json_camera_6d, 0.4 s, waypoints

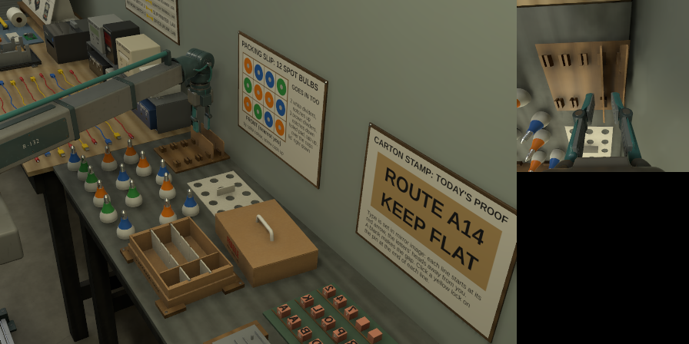R -190 -154 2073, -2 86 52, 85 -26 46, 28. Base. Camera 1868, 2 -85 -52
{"arm": {"position": [-0.190, -0.154, 2.073], "rotation": [-0.525, -0.449, 0.723, 0.851, -0.255, 0.459], "gripper": 0.028}, "base": [0.000, 0.000, 0.000]}

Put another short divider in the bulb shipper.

{"arm": {"position": [-0.190, -0.124, 2.091], "rotation": [-0.525, -0.451, 0.722, 0.851, -0.262, 0.455], "gripper": 0.000}, "base": [0.000, 0.000, 0.000]}
